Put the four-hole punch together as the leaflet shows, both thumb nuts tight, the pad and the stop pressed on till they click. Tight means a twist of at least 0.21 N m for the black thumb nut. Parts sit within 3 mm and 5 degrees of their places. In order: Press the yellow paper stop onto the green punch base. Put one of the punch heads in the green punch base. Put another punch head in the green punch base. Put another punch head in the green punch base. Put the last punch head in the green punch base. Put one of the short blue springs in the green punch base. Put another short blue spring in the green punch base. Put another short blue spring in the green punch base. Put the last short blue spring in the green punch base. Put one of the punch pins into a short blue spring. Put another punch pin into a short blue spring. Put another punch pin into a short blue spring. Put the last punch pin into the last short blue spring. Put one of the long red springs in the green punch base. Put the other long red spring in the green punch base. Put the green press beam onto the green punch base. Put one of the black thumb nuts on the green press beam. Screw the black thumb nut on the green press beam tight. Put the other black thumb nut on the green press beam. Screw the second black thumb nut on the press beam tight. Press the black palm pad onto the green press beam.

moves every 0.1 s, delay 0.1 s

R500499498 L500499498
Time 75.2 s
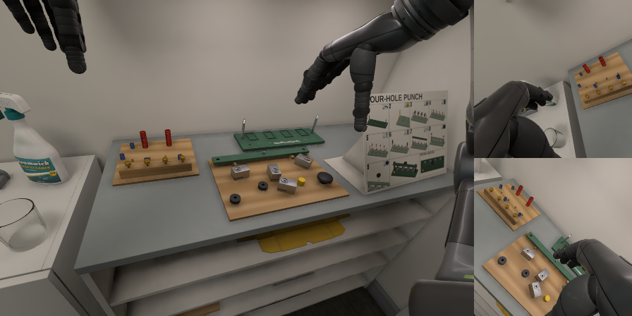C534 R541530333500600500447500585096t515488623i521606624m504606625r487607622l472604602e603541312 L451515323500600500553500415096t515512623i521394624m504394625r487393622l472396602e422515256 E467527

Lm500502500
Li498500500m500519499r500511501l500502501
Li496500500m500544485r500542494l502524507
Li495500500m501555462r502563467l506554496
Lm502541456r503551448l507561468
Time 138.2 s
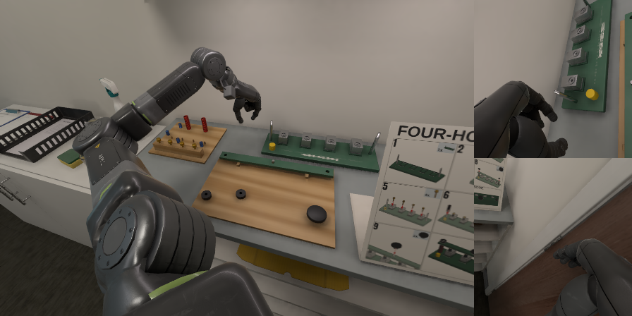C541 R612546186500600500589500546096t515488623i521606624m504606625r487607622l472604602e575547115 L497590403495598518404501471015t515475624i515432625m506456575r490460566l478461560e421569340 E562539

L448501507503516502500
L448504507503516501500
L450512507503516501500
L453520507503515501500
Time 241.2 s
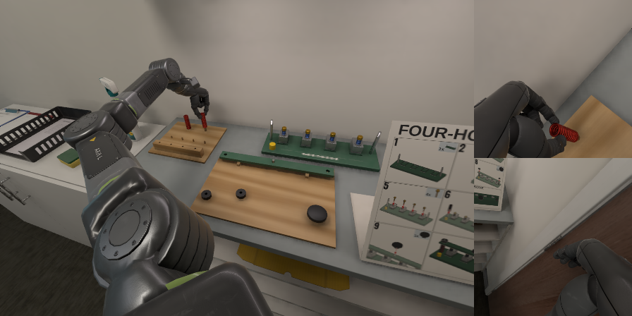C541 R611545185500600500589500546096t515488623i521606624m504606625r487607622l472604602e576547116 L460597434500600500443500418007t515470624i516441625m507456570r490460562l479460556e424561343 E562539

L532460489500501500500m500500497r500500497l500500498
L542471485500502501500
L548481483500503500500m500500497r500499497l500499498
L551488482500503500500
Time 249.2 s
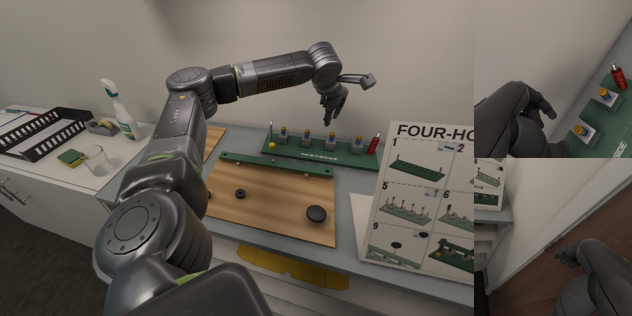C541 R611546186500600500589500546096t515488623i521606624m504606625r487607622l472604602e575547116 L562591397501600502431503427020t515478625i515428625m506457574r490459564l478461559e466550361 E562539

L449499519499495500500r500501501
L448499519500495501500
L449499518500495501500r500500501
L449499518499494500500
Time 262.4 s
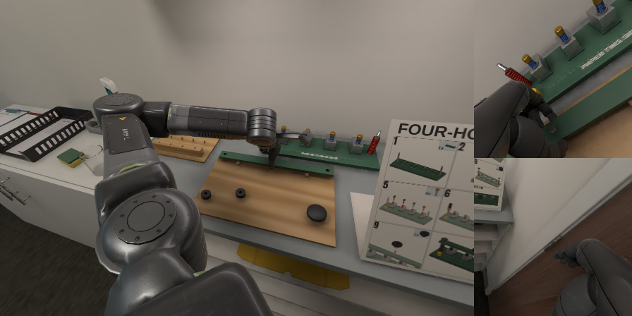C541 R611545185500600500589500546096t515488623i521606624m504606625r487607622l472604602e575547116 L521616376500600500468500405015t515476624i515434625m507456572r490460564l478461557e434556351 E562539

Lt502478494i503521493m500500497r500500497l501499498
L502493500m500500497l500500498
L504486501m500500497r500500497l500500498
L512477506t502478493m500500497r500500497l500500498
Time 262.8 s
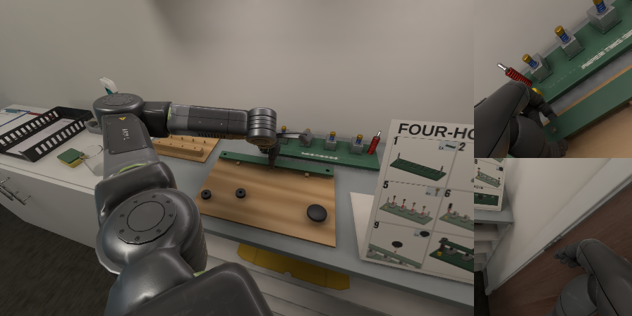C541 R611545185500600500589500546096t515488623i521606624m504606625r487607622l472604602e575547116 L521614376500600500468500405015t515475624i515434625m507456569r490460561l479460555e434555351 E562539

L521471511
L531471515m500500497r500499498l500499498
L538473518500501500500e537494516
L541475519i504522493m500500497r500499498l500499498e539491515
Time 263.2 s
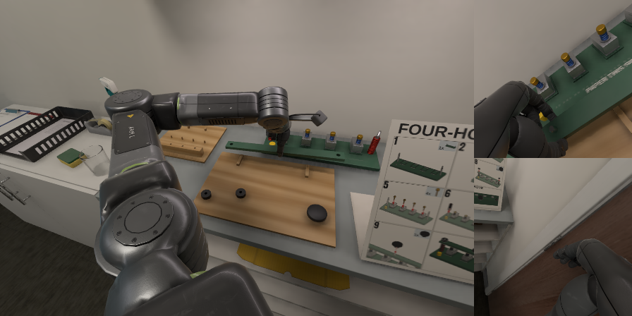C541 R611545186500600500589500546096t515488623i521606624m504606625r487607622l472604602e575547115 L532603381500600500468500405015t516475624i515434625m507456565r490460558l479460553e446555356 E562539

L541474520e541489512
L540475519e542490510
L540474519t501479494m500499499r499498499l500499500e542489507
L538476518
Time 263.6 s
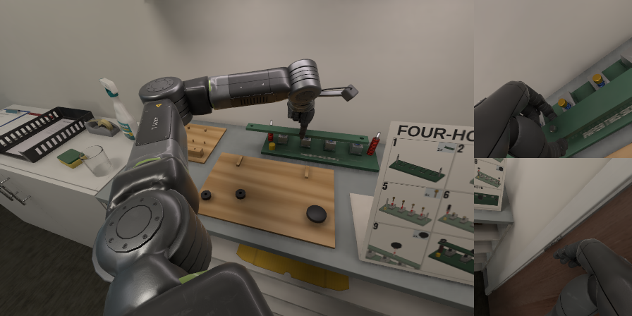C541 R611545185500600500589500546096t515488623i521606624m504606625r487607622l472604602e575547115 L549593389500600499467499406015t515475624i516434626m507456563r490459557l478459551e464550360 E562539

L534480516
L523494511
L512506506
L504507502
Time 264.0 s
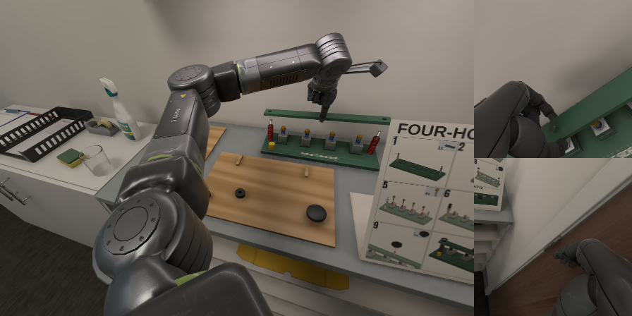C541 R611545185500600500589500546096t515488623i521606624m504606625r487607622l472604602e575547116 L562588395500600499467499405015t515475624i516434626m507455562r490458556l478458551e475548361 E562539

hold
hold
hold
hold
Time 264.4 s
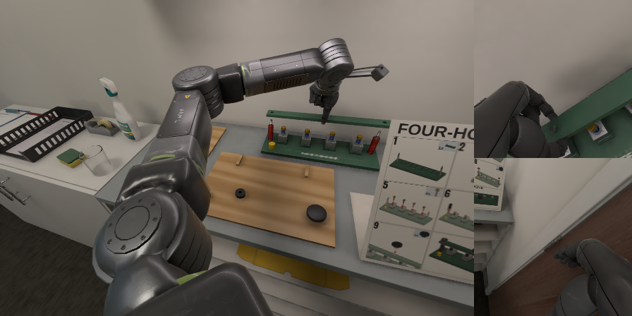C541 R611545185500600500589500546096t515488623i521606624m504606625r487607622l472604602e575547115 L563590396500600500467500406015t515475624i516434626m507455562r490458556l478458551e476549361 E562539

hold
L498498499
hold
Lt503479494
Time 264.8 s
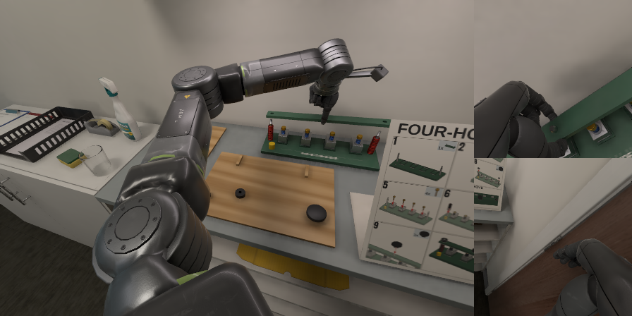C541 R611545185500600500589500546096t515488623i521606624m504606625r487607622l472604602e575547115 L562590396500600500467500405015t515475624i516434626m507455562r490458556l478458551e475549361 E562539

hold
hold
L500499499500500501500
L500501499502498502500
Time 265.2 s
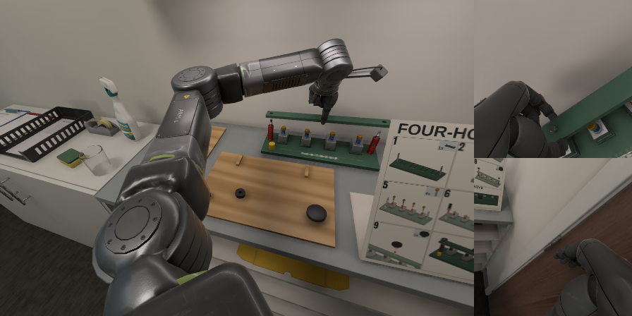C541 R611545185500600500589500546096t515488623i521606624m504606625r487607622l472604602e575547115 L562590396500600500467500405015t516475624i516434626m507455562r490458556l478458551e475549361 E562539

L500503499502497503500
L500504499
L500504500
L500503499
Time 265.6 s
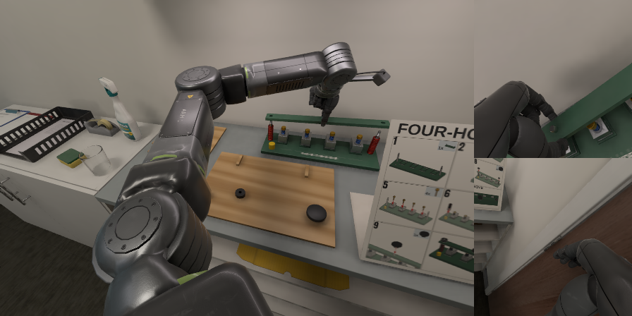C541 R611545185500600500589500546096t515488623i521606624m504606625r487607622l472604602e575547115 L562592396497600502470501405015t516475624i516434626m507455562r490458556l478458551e477549361 E562539

L500503499
L500503499
L499503499
L499503499
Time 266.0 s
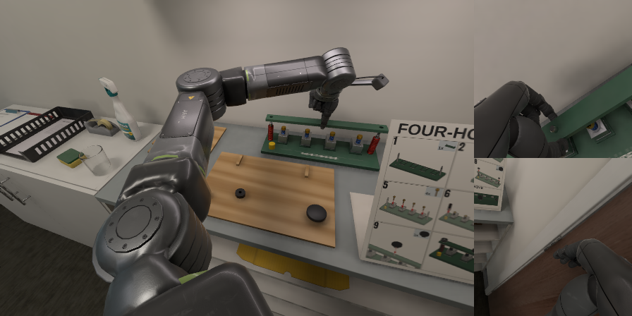C541 R611545185500600500589500546096t515488623i521606624m504606625r487607622l472604602e575547115 L562594396497600502470501405015t516475624i516434626m507455562r490458556l478458551e477550361 E562539

L499504499
L500498500500500500500
L499498500
hold
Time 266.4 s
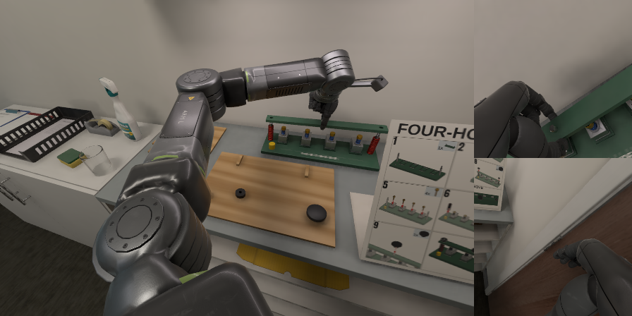C541 R611545186500600500589500546096t515488623i521606624m504606625r487607622l472604602e575547116 L563594396497600502470501405015t516475624i516434626m507455562r490458556l478458551e477550361 E562539

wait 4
L499499500
L499500501
L498500501
L497500500
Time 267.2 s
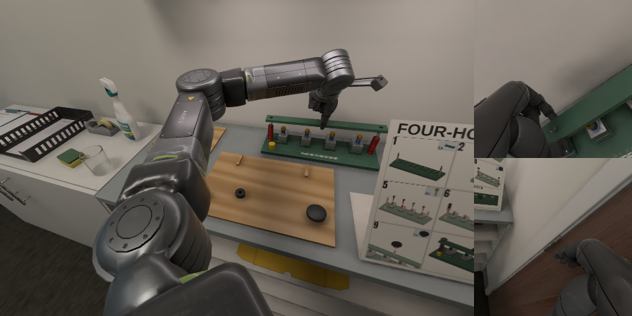C541 R611545185500600500589500546096t515488623i521606624m504606625r487607622l472604602e575547116 L562595396498600502470501405015t516475624i516434626m507455562r490458556l478458551e477550361 E562539

L498500499
L499500498
L500500497
L501500498
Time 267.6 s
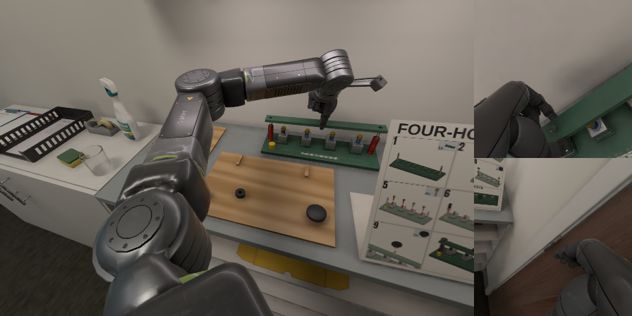C541 R611545185500600500589500546096t515488623i521606624m504606625r487607622l472604602e575547116 L562595395497600502470501405015t516475624i516434626m507455562r490458556l478458551e476550361 E562539

L502499499
L502497500
L501497501
L500497502
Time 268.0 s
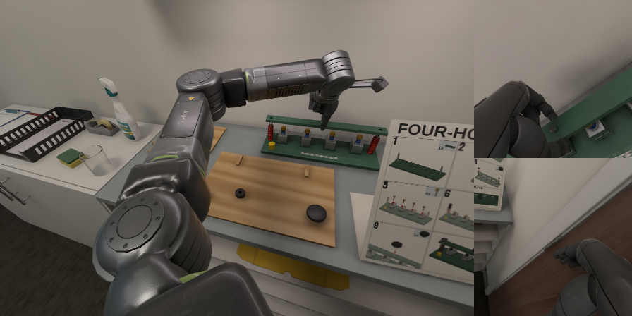C541 R611545185500600500589500546096t515488623i521606624m504606625r487607622l472604602e575547115 L562595395497600502470501405015t516475624i516434626m507455562r490458556l478458551e477550361 E562539

hold
L499497500
L498498499
L498498498
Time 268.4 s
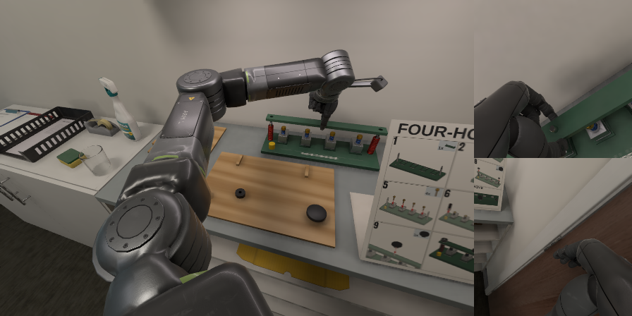C541 R611545185500600500589500546096t515488623i521606624m504606625r487607622l472604602e575547115 L562595396497600502470501405015t516475624i516434626m507455562r490458556l478458551e477550361 E562539

hold
hold
hold
L500499500
L500501500
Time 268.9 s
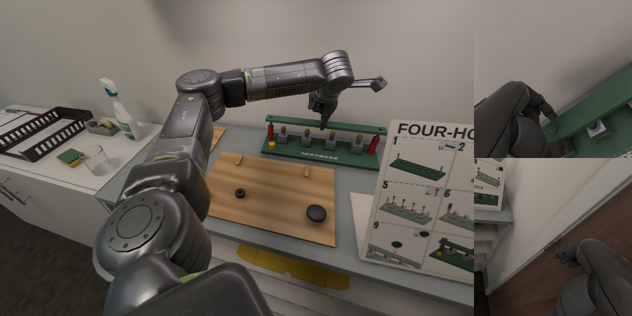C541 R611545185500600500589500546096t515488623i521606624m504606625r487607622l472604602e575547115 L562595396497600502470501405015t516475624i516434626m507455562r490458556l478458551e477550361 E562539

L499503499
L499504499
L499503499
L500503499
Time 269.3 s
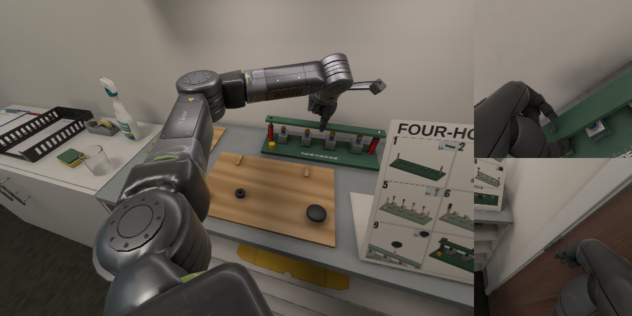C541 R611545185500600500589500546096t515488623i521606624m504606625r487607622l472604602e575547115 L562597396497600502470501405015t516475624i516434626m507455562r490458556l478458551e477551361 E562539

L500504499
L499504500
L499503500
L499503499
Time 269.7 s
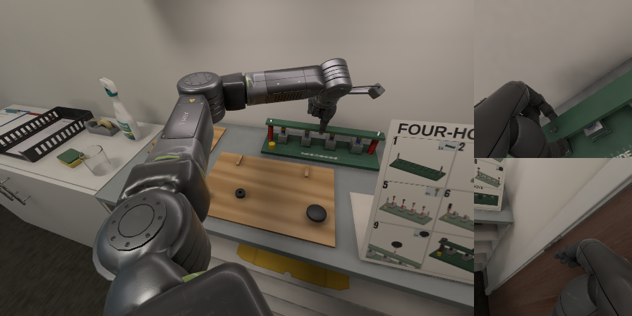C541 R611545185500600500589500546096t515488623i521606624m504606625r487607622l472604602e575547116 L562599396498600502470501405015t516475624i516434626m507455562r490458556l478458551e477552361 E562539

L499503500500500501500
L500499500500500500500
hold
L499499500
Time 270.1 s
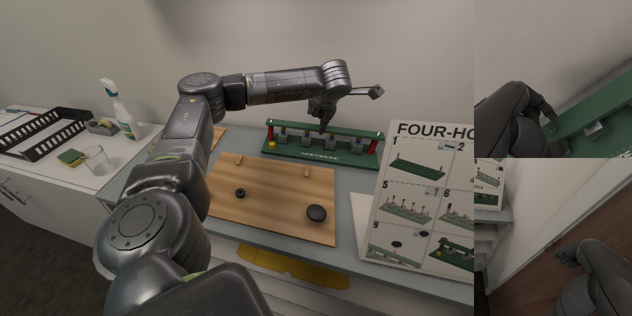C541 R611545186500600500589500546096t515488623i521606624m504606625r487607622l472604602e575547116 L562599396497600502470501405015t516475624i516434626m507455562r490458556l478458551e477552361 E562539

hold
hold
hold
L499499500500500501500
L500500501
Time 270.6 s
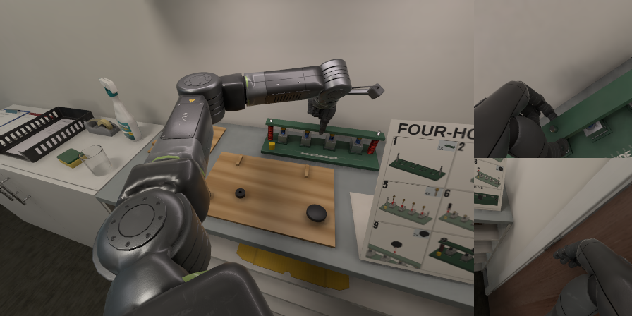C541 R611545185500600500589500546096t515488623i521606624m504606625r487607622l472604602e575547116 L562599396497600502470501405015t516475624i516434626m507455562r490458556l478458551e477552361 E562539

L500500502t503478494
L498499501
L497497499
L498497498
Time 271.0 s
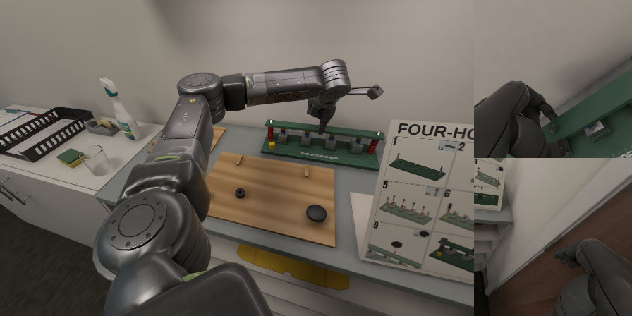C541 R611545185500600500589500546096t515488623i521606624m504606625r487607622l472604602e575547115 L562600396497600502469501405015t516475624i516434626m507455562r490458556l478458551e476552361 E562539

L498498497
L500498496
L501497497
L502497497
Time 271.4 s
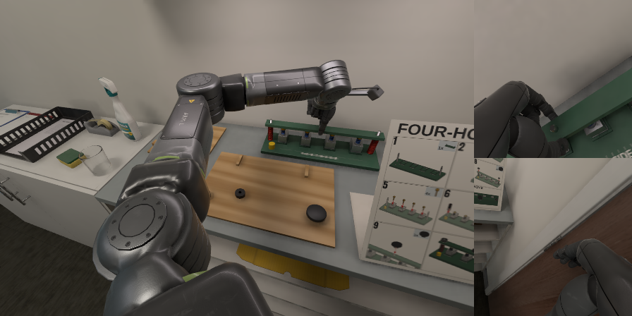C541 R611545185500600500589500546096t515488623i521606624m504606625r487607622l472604602e575547115 L562600395497600502470501405015t516474624i516433626m507455562r490458556l478458551e477552361 E562539

L503498498
L503498500
L501497502
L500497502
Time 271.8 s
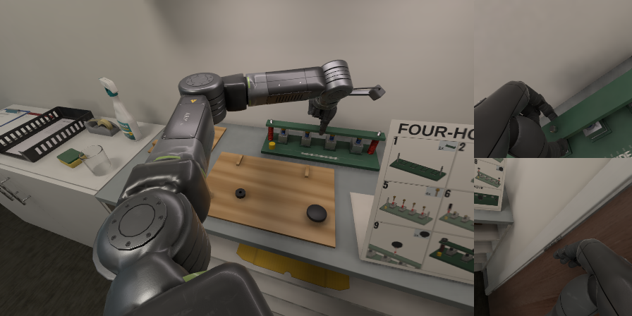C541 R611545185500600500589500546096t515488623i521606624m504606625r487607622l472604602e575547116 L563600396497600502470501405015t516475624i516434626m507455562r490458556l478458551e478552361 E562539

L499498501
L498498500
L499498498t504479494i502520493
L499498498
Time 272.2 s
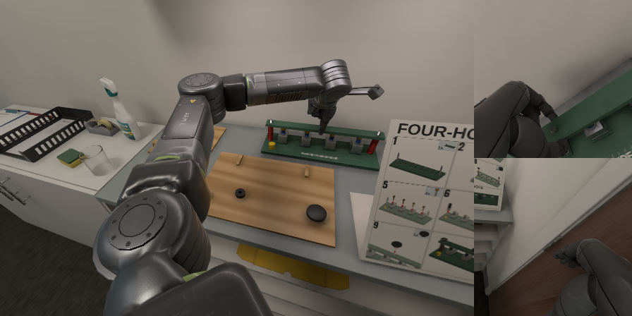C541 R611545185500600500589500546096t515488623i521606624m504606625r487607622l472604602e575547115 L562600396497600502470501405016t516475625i516434626m507455562r490458556l478458551e477552361 E562539

hold
hold
L499499499
L499500499
L499501499
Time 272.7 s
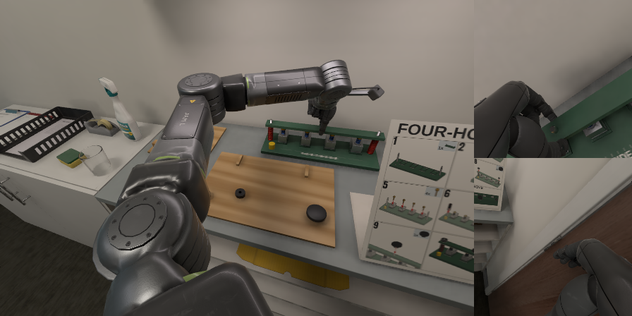C541 R611545185500600500589500546096t515488623i521606624m504606625r487607622l472604602e575547115 L562600396497600502469501405016t516475625i515434626m507455562r490458556l478458551e477552361 E562539

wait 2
Lt501490498i501510498
Lt500501500i500501500
Li500499500
L499499500t500502500i500499500
Lt500502500i500499500
Lt500503500i500498500
Lt500507500i500491499m500501504r500500503l501502502
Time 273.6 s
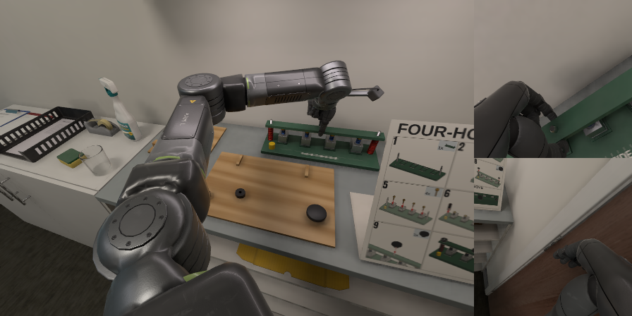C541 R611545185500600500589500546096t515488623i521606624m504606625r487607622l472604602e575547116 L562600396497600502470501405020t515478625i515431626m507455562r490458556l478458551e477552361 E562539

L500497499t500504500i500493499m500501506r500501504l500501503
L500491499t500502500m499500507r501503504l501502505
L499485499m499500506r500501505l500501503
L492478494500502500500m500500506r500501505
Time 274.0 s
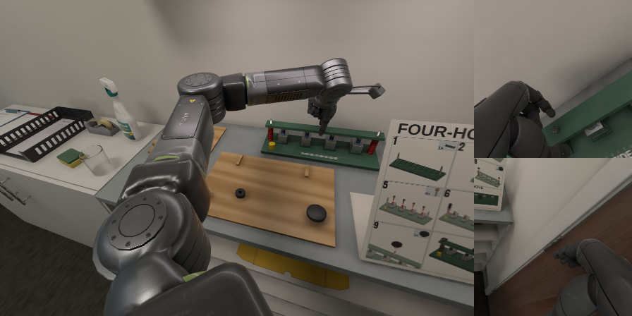C541 R611545185500600500589500546096t515488623i521606624m504606625r487607622l472604602e575547116 L562597395497600502470501405027t515482625i515424625m506456570r490460561l478460556e477552361 E562539

L483475488500505500500l500500502
L476485483500510500500m500500502
L473498481499516500500r500500502
L473505481499519500500l500500502
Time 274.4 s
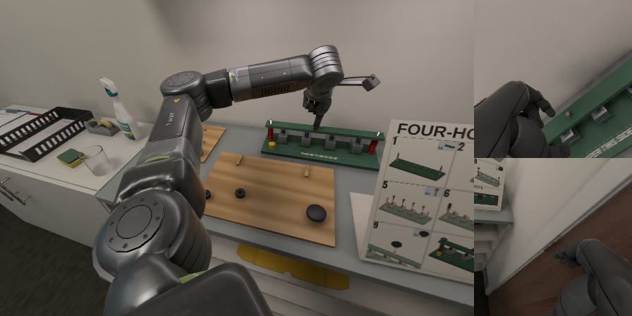C541 R611545185500600500589500546096t515488623i521606624m504606625r487607622l472604602e575547116 L553591389497600503456501410027t515482625i515424625m506456574r490460565l478460558e464551361 E562539

L473506481499519499500
L474505481499519499500l501500501
L474505481499519500500
L475505482499519500500l501501501
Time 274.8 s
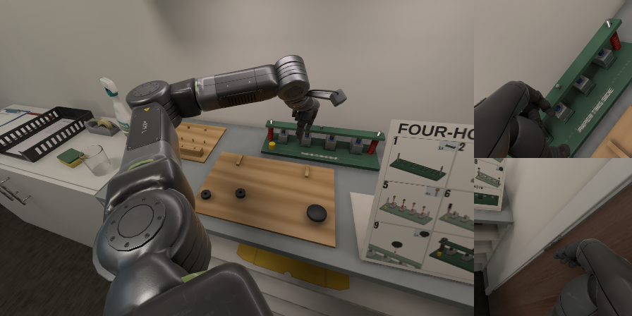C541 R611545185500600500589500546096t515488623i521606624m504606625r487607622l472604602e575547116 L543594382499600503435501424027t515482625i515424625m506456574r490460566l478460559e451553358 E562539

L476505482499519500500
L475505482499519500500
L475505482499519500500
L475505482499518500500e470506483
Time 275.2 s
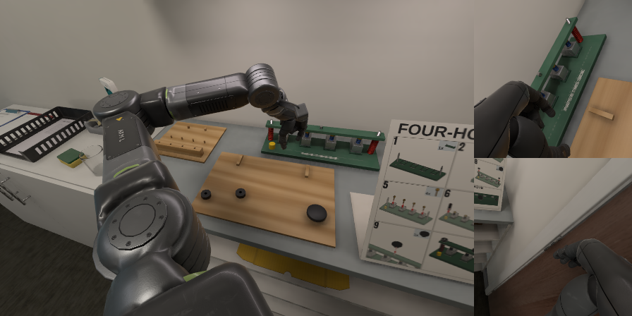C541 R611545185500600500589500546096t515488623i521606624m504606625r487607622l472604602e575547116 L531596373499600502414501449027t515482625i515424625m506456574r490460566l479461560e432555350 E562539

L475505481499519500500e472509482
L476505482499519500500
L475506482499519500500
L475506482499519500500
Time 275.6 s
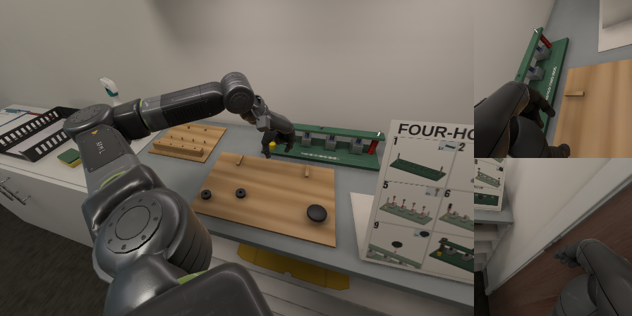C541 R611545186500600500589500546096t515488623i521606624m504606625r487607622l472604602e575547116 L520599365500600502403501475027t515482625i515424625m506456574r490460566l479461560e421559342 E562539

L475505482499519500500
L476505482499519501500
L476505483499519501500
L476505483500519500500e487508483
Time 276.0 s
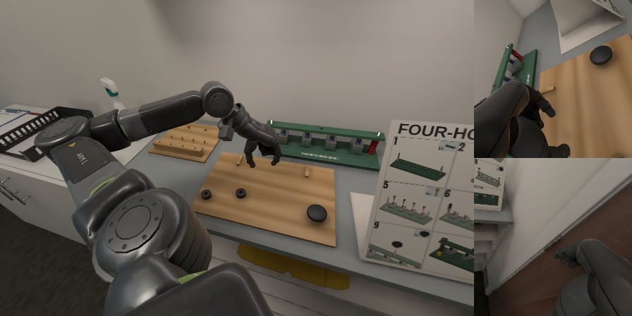C541 R611545186500600500589500546096t515488623i521606624m504606625r487607622l472604602e575547116 L508601357500600501400500504027t515482625i515424625m506456574r490460566l479461560e413560333 E562539

L475506482500518500500e486510481
L475508481499518501500e488508483
L475510482499516501500
L482514487499510501500
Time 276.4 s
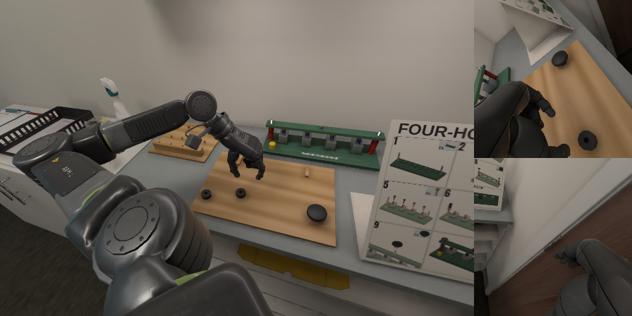C541 R611545186500600500589500546096t515488623i521606624m504606625r487607622l472604602e575547116 L497605349501600501405501530027t515482625i515424625m506456574r490460566l479461560e407564325 E562539

L490517492499505501500
L497511497
hold
hold
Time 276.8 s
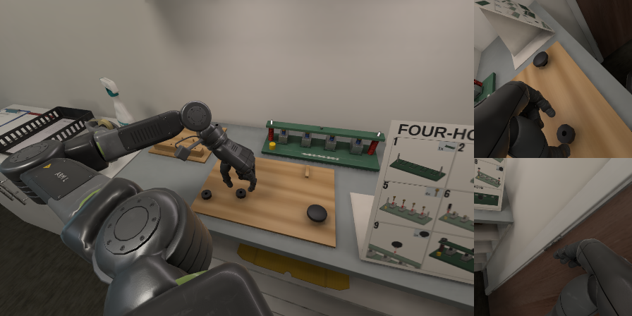C541 R611545186500600500589500546096t515488623i521606624m504606625r487607622l472604602e576547116 L494610347500600500406500534027t515482625i515424625m506456574r490460566l479461560e405564323 E562539

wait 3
L502500502
hold
L502500501
hold
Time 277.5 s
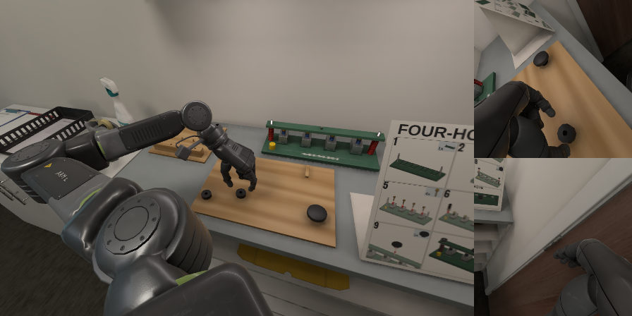C541 R611545186500600500589500546096t515488623i521606624m504606625r487607622l472604602e576547116 L495610347500600500406500534027t515482625i515424625m506456574r490460566l479461560e405564323 E562539

hold
L501506500
L501513500501500500500
L501515500
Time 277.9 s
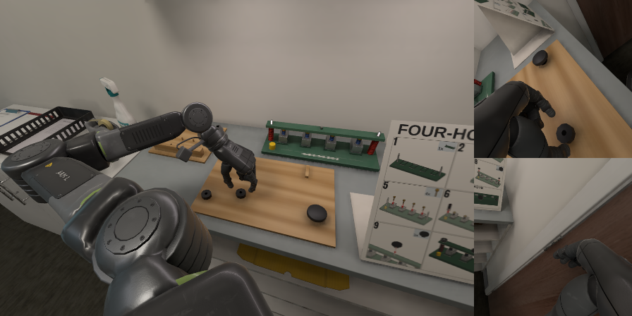C541 R611545186500600500589500546096t515488623i521606624m504606625r487607622l472604602e576547116 L495612347500600500406500534027t515482625i515424625m506456574r490460566l479461560e405564323 E562539

L500513500t500497500i501503500
L500508500t500491500i501508500
L501504500t500488500i500512500
Lt500497500i500502500
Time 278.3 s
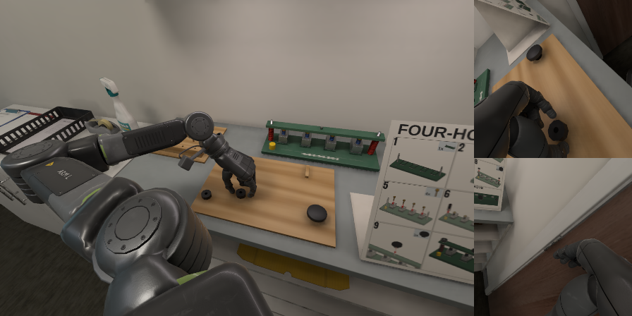C541 R611545186500600500589500546096t515488623i521606624m504606625r487607622l472604602e576547116 L495617347500600501406500534019t515477625i516429625m506456574r490460566l479461560e405564323 E562539

Lt500493498i500507498m500500499r500500498l500500498
L501500501t501488497i502511497m500500497r500500497
Lt501485496i502514497l501500497
Lm500500497r500500497l501499497
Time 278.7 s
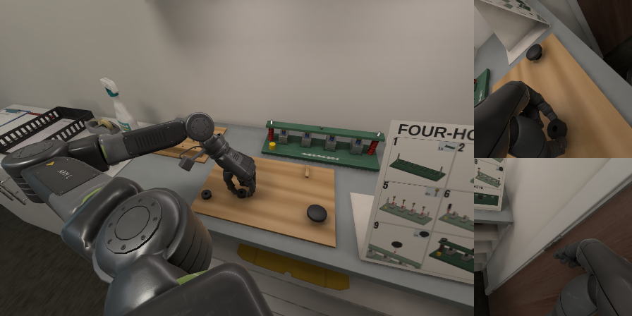C541 R611545186500600500589500546096t515488623i521606624m504606625r487607622l472604602e576547116 L495617347500600501406500534012t515472624i516434625m506456571r490460564l479461558e405564323 E562539

Lm500500497r500500497
L501498500m500500497r500500497l500500498
L502492500i501513496m500500497r500500497l500500498e501504500
L505486502
